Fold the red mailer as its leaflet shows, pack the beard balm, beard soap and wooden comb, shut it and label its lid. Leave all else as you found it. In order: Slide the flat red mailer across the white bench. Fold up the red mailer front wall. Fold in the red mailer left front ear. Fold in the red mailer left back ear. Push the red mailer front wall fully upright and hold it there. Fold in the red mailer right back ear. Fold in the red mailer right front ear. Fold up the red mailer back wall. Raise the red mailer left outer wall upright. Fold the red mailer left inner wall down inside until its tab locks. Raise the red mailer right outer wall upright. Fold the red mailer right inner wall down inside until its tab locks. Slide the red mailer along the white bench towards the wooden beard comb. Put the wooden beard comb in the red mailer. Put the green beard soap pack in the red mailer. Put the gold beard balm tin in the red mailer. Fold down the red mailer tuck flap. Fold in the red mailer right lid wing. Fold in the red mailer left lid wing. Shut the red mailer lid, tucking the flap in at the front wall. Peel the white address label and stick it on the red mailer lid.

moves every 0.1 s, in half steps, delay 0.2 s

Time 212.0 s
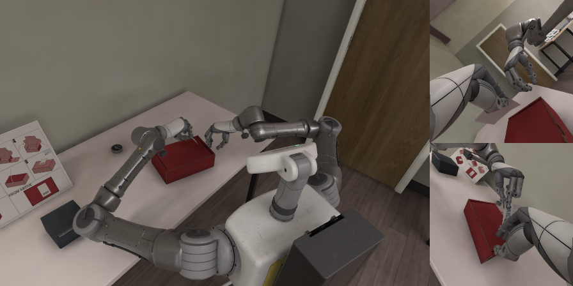C539 R520708504484599502404484523017t516535633i525567634m507570635r488571632e639679507 L493696503544573552438567459000t517459634i518447635m507452570r489454562e425707392

R463508581502468486500i500501500m500501500 L504540487
R441508570502470486500 L501536492
R424506555502474489500e386498521 L499532494e501510492
R427504534503482493500 L495530493e501510492
R442502518503488495500 L492528491e502516489
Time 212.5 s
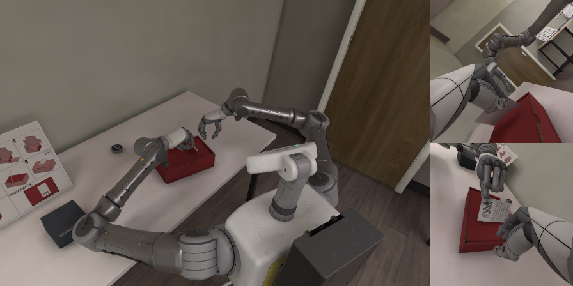C539 R511710524497600499400497494023t515531634i525570635m507571635r488571632e626675511 L495706499544573552438567459000t517459634i518447635m507452570r489454562e425713387

R457500499 L490524489e504518489
R467500483 L488524490
R463498472 L490522491
R454500465 L495516493
R451500463 L499508496
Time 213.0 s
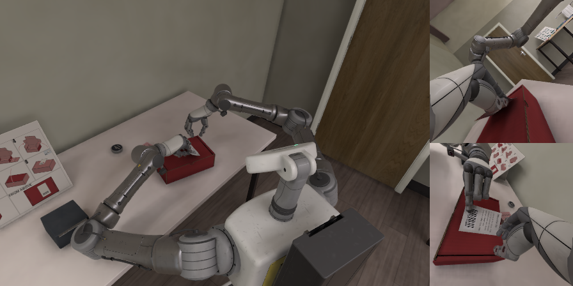C539 R497711526500600500401500486023t515531634i525571635m507571635r488571632e607674513 L492714497545573552439567459000t517459634i518447635m507452570r489454562e425717383

R455504463 L502502498
R474522466
R495540472
R504536485
R503526495
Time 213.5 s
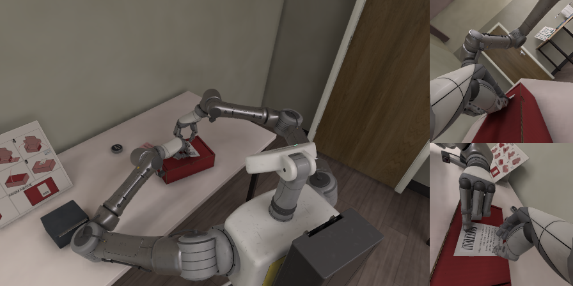C539 R487713517501600500401501486023t515531634i525571635m507571635r488571632e598676512 L491716497545573552439567459000t517459634i518447635m507452570r489454562e425718382

R502520498
R504520497
R502522500
R502522500t500499501 Lt502493498i500502499
Lt501498499i500501500
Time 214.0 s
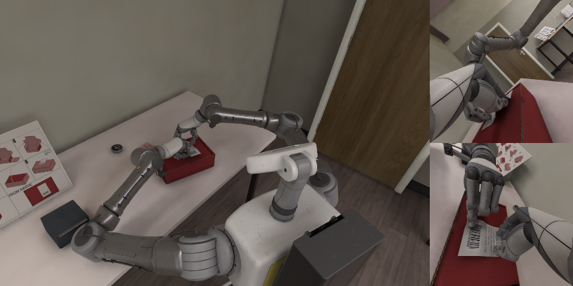C539 R487719515500600501401500486023t515531634i525570635m507571635r488571632e599680512 L491716496544573552438567459000t517459634i518447635m507452570r489454562e425718382

Rm500500501 Lt500501500i500499500
hold
Ri500501501 Li500498501
Lt500500499
Lt500502500i499494502
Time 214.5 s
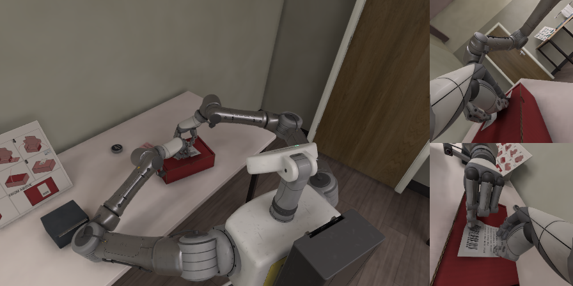C539 R487719515500600501401500486023t515531634i525570635m507570635r488571632e598680512 L492716497545573552438567459000t516462635i519448635m507452570r489454562e425718382

R504522499m500501501 Lt499506499i498490501m500500503r500501503
Rt500499500 Lt499508499i498488500m500501506r500501505
Lt499507499m500500507r500501506
Ri501502500m500502501 Lt499506500m500500502r500501506
Lt499501501i500501500m500500504
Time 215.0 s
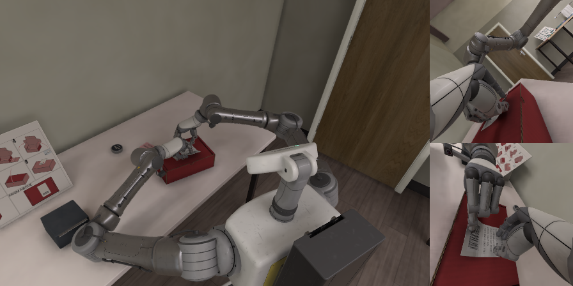C539 R487719515500600501401500486023t515531634i525570635m506570635r488571632e598680512 L492716497545573552438567459006t516468634i517437635m507453575r489456566e425718382

Rt500499501i501503501 Lt500494500i501507499m500500502r500500501
Lt501491499i501508498m500500498r500500497
Lt501491498i501506498
Lt500497500i499494501m500500502r500500502
Rm500502501 Lm500501504
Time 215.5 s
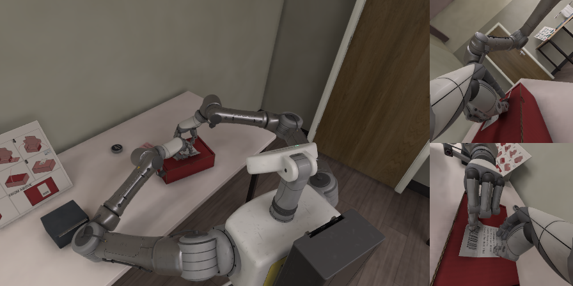C539 R487719515499600501401500487023t515531634i525570635m506570635r488571632e598680512 L492716497545573552438567459004t516467634i518441634m507453578r489456569e425718382

Rm500503501 Lr500500503
Lt500498500m500500501
Ri500504500 L498498498
L493498493
L486500486t501497500
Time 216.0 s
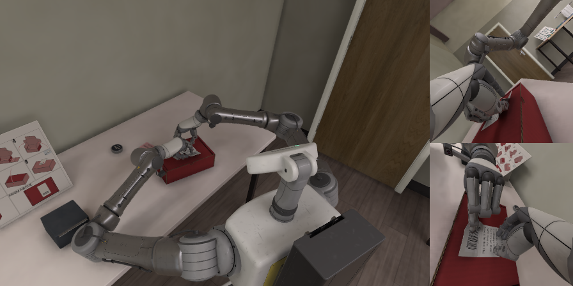C539 R487719515499600501401500487023t515531634i525570635m506570635r488571632e598680512 L491716496545573552438567459005t516465635i517435635m507453580r489456571e425718382

L481498483i500499500
Rm500502502 L478496479
Rt499496501i500500501 L480496479
Ri500498501 L481494481t500499499
Rt499494500i500497500 L488494486
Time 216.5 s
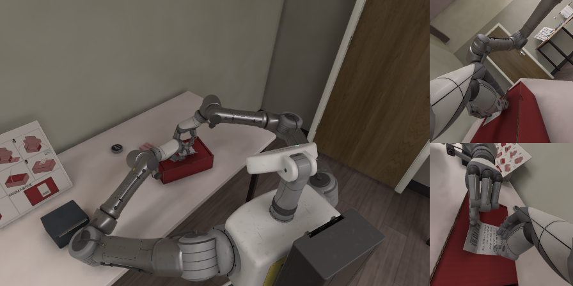C539 R486719515499600500401499486023t516533634i525574635m507572635r488571632e598680512 L488717493545573552438567459004t516464635i517435635m507453580r489456571e424719379

Ri499495499m500501501 L494496491
Rt499495500m500500501 Lt500501499
Ri499494499 Lt500502500
Rt500502500i499495499m500499500
Rt500506499i499494499m500498500r500495500
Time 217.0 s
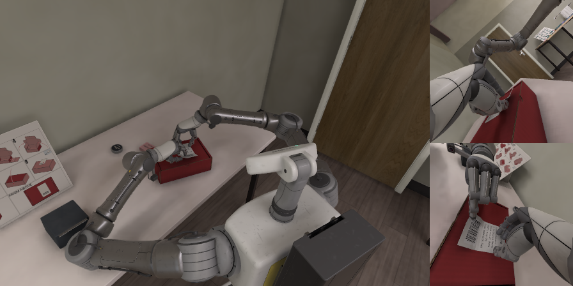C539 R486719515498600500401498486026t515530634i526574636m507571635r488571632e598681512 L485716491544573552438567459003t516463634i517435635m507453580r489456571e423718375

Rt500506499 L503500504
Rt500506499 L503502506
Rt500503499m500499499
Rt499495501i499496499m500501500r500505500
Rr500505500
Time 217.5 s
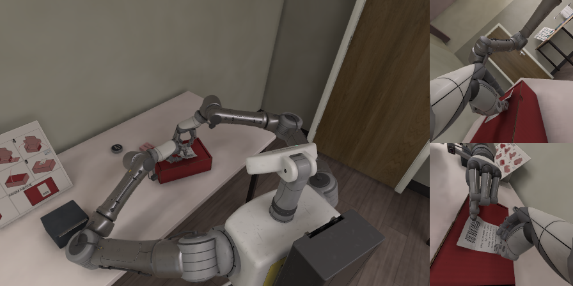C539 R486719515498600500401498486020t516536633i526574636m507570635r488567632e599681512 L485716491545573552438567459005t516465634i517435635m507453580r489456571e423719376

Ri499495500
Ri499494500 L493494493
Rt499495502i499493500m500501501 L479482481
Rt499496501 L457466475497500505500
Rt499496501i498492498 L439450473490498512500
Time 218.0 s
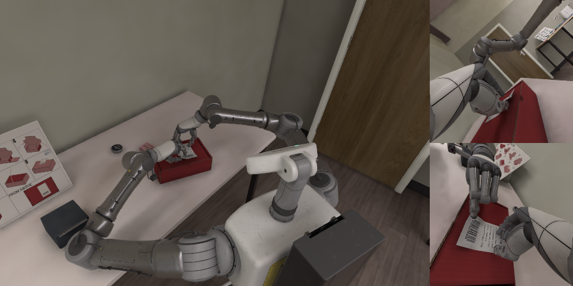C539 R486719515498600500401498486023t516533634i526574636m507570635r488571632e599681512 L484715490545573552439567459005t516465634i517435635m507453580r489456571e423718375

R507510503t499495501i498492498 L427444475486498514500e470428480
R502490500i498491498 L423446472484498517500
R506474475t498491501i500503500m500503500r500503500e496478501 L429456473486498514500
R519464430500498500500t499495500i501508501m500504500r500504500e516474501 L443466475490498512500
R532476410500490502500t500499500i501508501 L465478481493498509500
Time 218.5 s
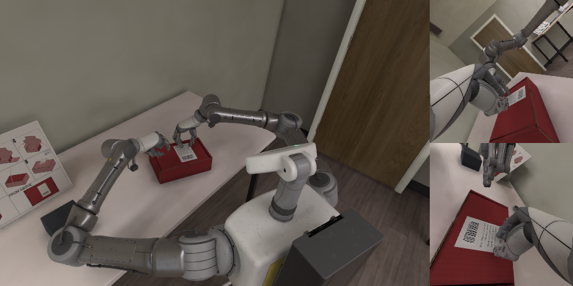C539 R486718515500600500401500486024t515528635i524566634m507571636r488572632e598680512 L465703483535582545432555451005t516465634i517435635m507453580r489456571e417704369

R533500420500478502500t500502499 L487490492
R526516447496478503500t500501499i500503500m500502500r500501500 L498498500
R512524474494488501500t499496500i500505500m500505500r500505500
R504524489t499494500i500506500m500506500r500506500
R501518496m500504500
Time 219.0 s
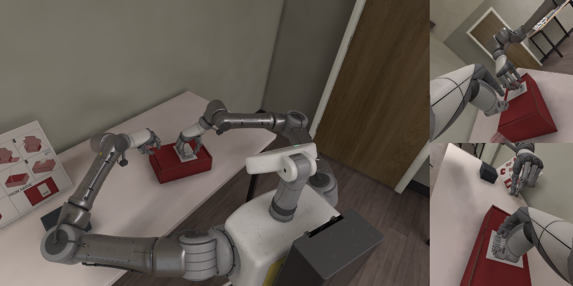C539 R492716496498600499403498474033t515526634i525575635m507576635r488576632e604678513 L458700480530585542430550449005t516465634i517435635m507453580r489456571e415698366

R502512498498500500500
R502510498
R504512497
hold
R504502497500502502500
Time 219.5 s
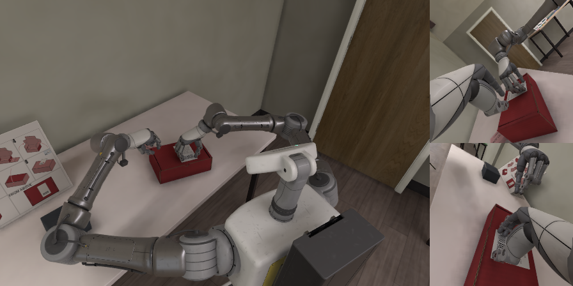C539 R492719495498600498404498473043t514521634i525580635m507581635r488581632e604681512 L458700480530585542430550449005t516465634i517435635m507453580r489456571e415698366

R502482498498506502500
R513456504499512504500
R531436513501516506500
R541442518501516506500
R542462520501512506500
R533482515500508502500
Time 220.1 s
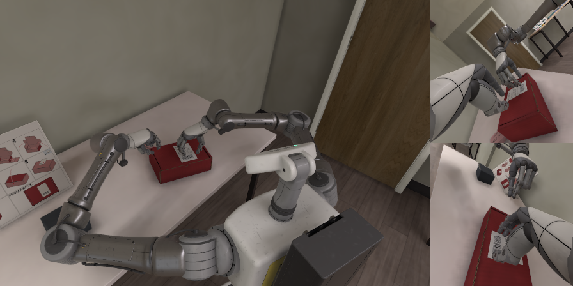C539 R494713496496600498402496479044t514520634i525580635m507581635r488581632e608677513 L458700480531585542430550449005t516465634i517435635m507453580r489456571e415698366

hold
R504498499500500500500
hold
R502498500
hold
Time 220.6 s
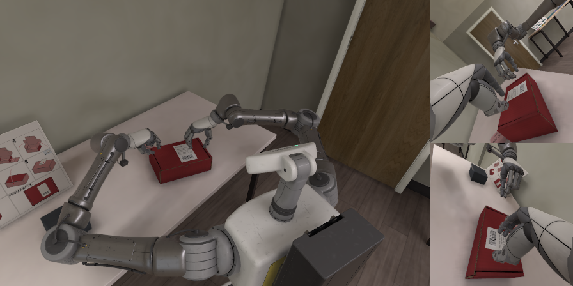C539 R501706500493600499401493487044t514520634i525580635m507581635r488581632e616675512 L458700480530585542430550449005t516465634i517435635m507453580r489456571e415698366

hold
R502498500 L501498496
hold
R502498500
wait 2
R514490502500504500500t500499500i500501500m500501500r500501500 L496490490498500502500t500502500i500497500
R529480505500508500500t499496500i500505500m500505500r500504500 L491480481497500505500t499506500i499494500
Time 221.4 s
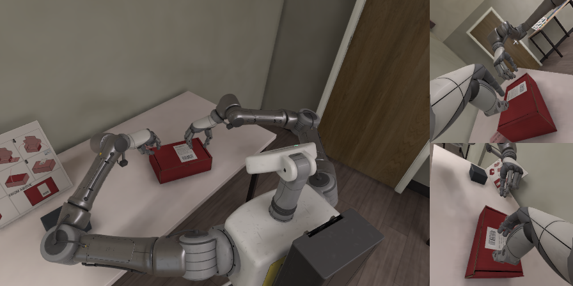C539 R501706500493600499401493487044t514520634i525580635m507581635r488581632e616675512 L458700479530585542430550449005t516465634i517435635m507453580r489456571e415698366

R544470507500510500500t499493500i500508500m500508500r500508500e538474494 L485470470495498507500t498509500i499491500
R554464509500512500500t499491500i500510500m500509500r500509500 L480466465493498507500t498510500i499489500
R556462509500514500500r500507500 L477464461491500510500
R554464509500516500500i500503500 L478466463491500510500i500496500
R546470509500512500500 L483470470493498507500
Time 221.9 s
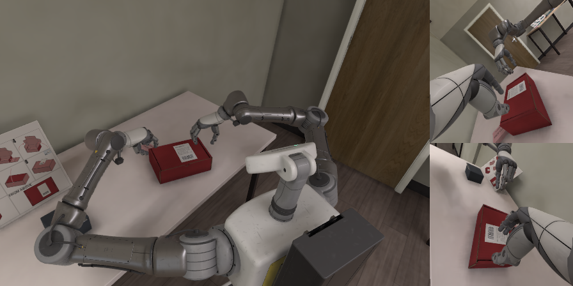C539 R510701502493600500400493495058t513514634i525588636m507588636r488589632e625670511 L454694474526588539429545446018t515473634i516426635m507453580r489456571e413692362

R535478506500508498500 L488478478495498505500t500501500
R519488505 L494488487
R506496501500502500500
hold
R502498498
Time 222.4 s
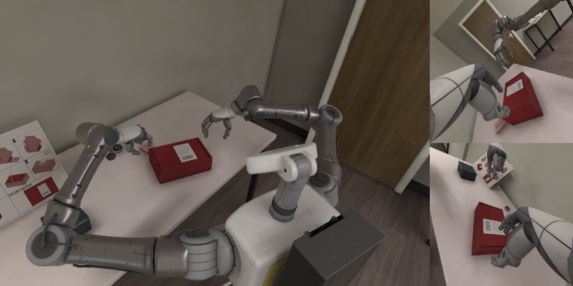C539 R520694504493600500400493504064t512511634i525591636m507591635r488592632e635665508 L449688467521591535427538443023t514477634i516422635m507453580r489456571e413685357

hold
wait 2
R501500496
hold
R502498498
hold
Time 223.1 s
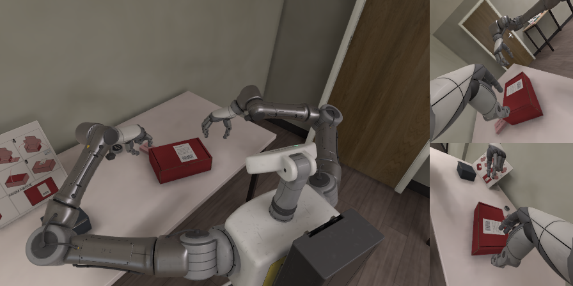C539 R520694504493600500400493505064t512511634i525591636m507591635r488592632e635665508 L449688467521591535427538443023t514477634i516422635m507453580r489456571e413685357

hold
hold
hold
hold
hold
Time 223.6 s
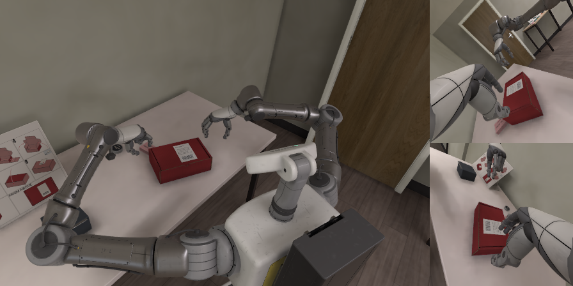C539 R520694504493600500400493505064t512511634i525591636m507591635r488592632e635665508 L449688467521591535427538443023t514477634i516422635m507453580r489456571e413685357

hold
hold
hold
hold
hold
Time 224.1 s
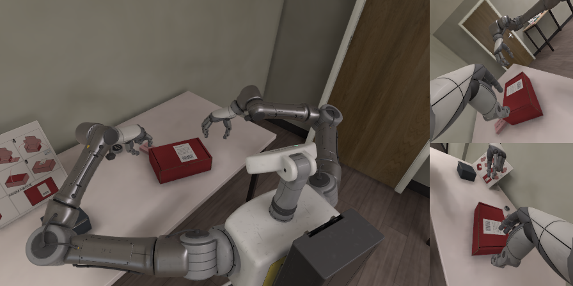C539 R520694504493600500400493505064t512511634i525591636m507591635r488592632e635665508 L449688467521591535427538443023t514477634i516422635m507453580r489456571e413685357

done
